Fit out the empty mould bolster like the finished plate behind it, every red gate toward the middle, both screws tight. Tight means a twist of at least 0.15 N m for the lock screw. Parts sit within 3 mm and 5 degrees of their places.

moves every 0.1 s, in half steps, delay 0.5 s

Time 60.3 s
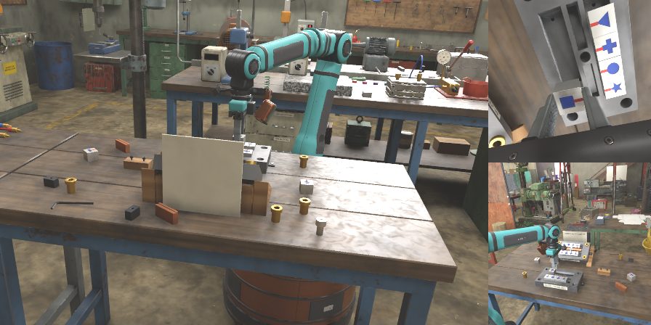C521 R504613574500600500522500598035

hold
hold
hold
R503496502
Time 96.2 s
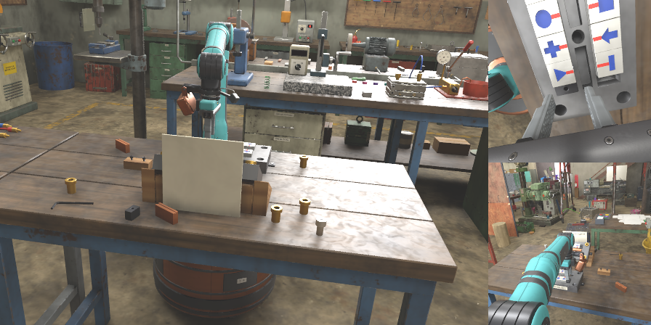C521 R480617594500600500483500402043

R445440349499510502500
R443452348499510502500
R443464345499510502500
R442480343500510500500
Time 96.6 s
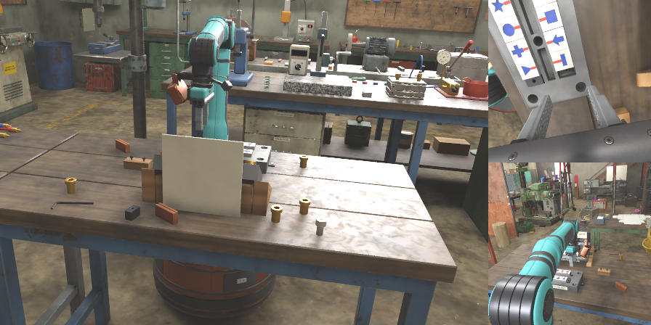C521 R474604576500600500479500402052

R444494341498510499500
R442510343498510499500
R444524344497510501500
R443534345499510502500
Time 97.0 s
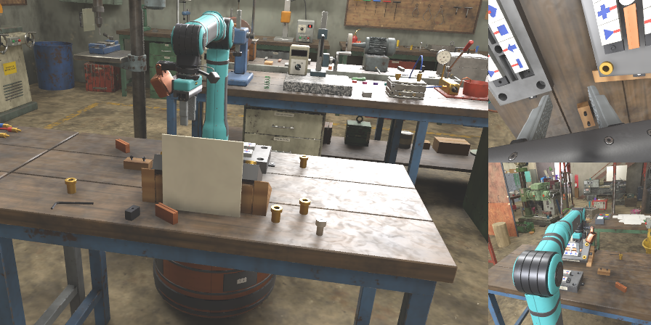C521 R465594552500600501474501404052

R443544345499510502500
R443552348499510502500
R449570361498510499500
R459592383498508499500
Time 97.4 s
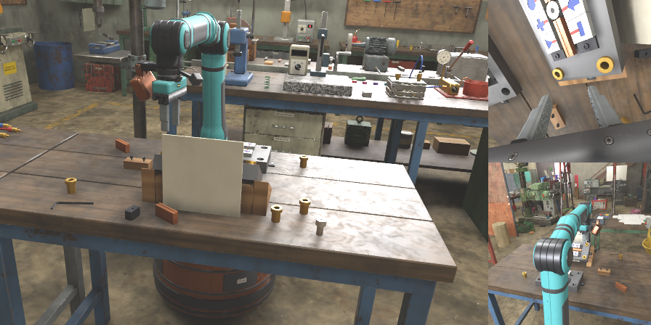C521 R456593526500600501468501405052

R469606414498506499500
R480608448
R488592475
R496568492
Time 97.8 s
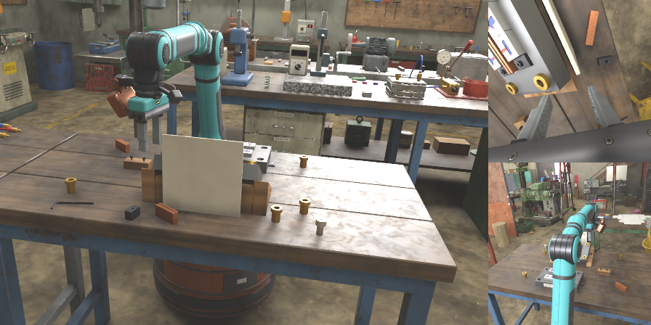C521 R447599501500600501463501407052

R498542499
hold
R499506502
hold
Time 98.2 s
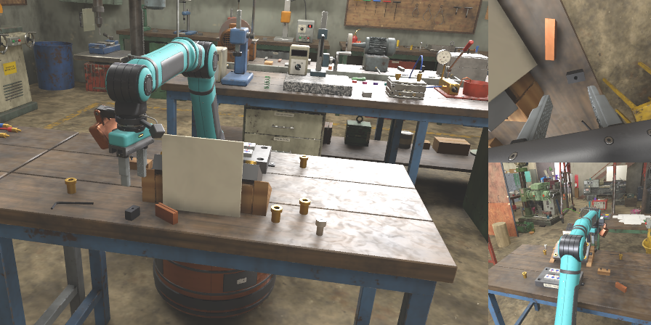C521 R441615484500600501460501409052

hold
hold
hold
hold
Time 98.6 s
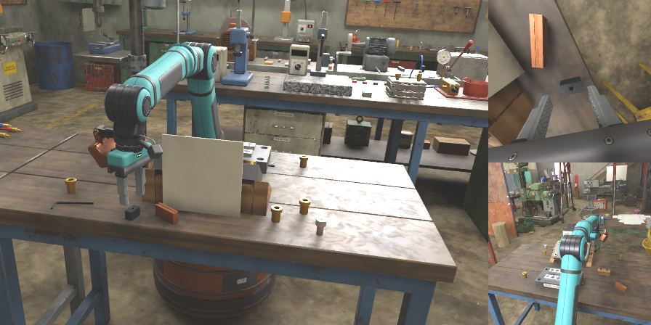C521 R441624483500600500459501409052

hold
R498496503
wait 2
R498516499
R497532498499498502500
R497542498
R498536499
R499520502500500500500
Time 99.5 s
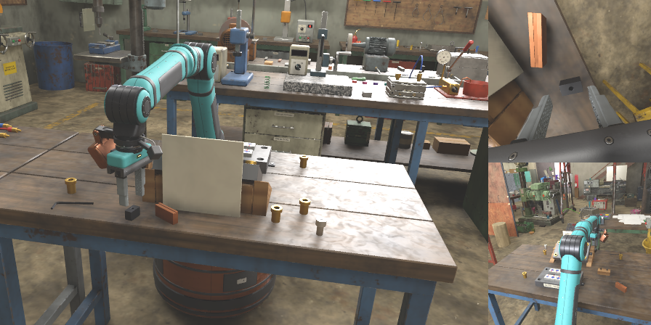C521 R440624483500600500459500409052

hold
hold
R501498503500500500460
R501498503500500500460
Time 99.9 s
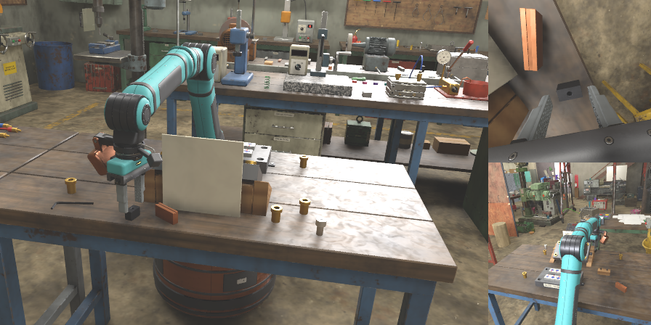C521 R440630482500600500460500408052

R501498503500500500460
R499498502500500500490
R499498502500500500490
R499498502500500500490
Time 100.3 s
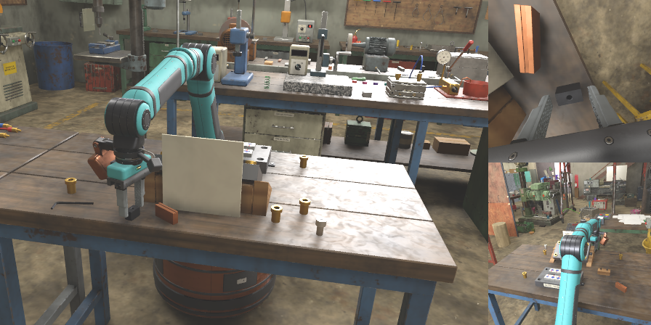C521 R440632482500600500460500408052

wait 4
R497470505
R490446508500498500500
R471432521498496499500
R451436537498492499500
R430448568500488500500
R424458598500484500500
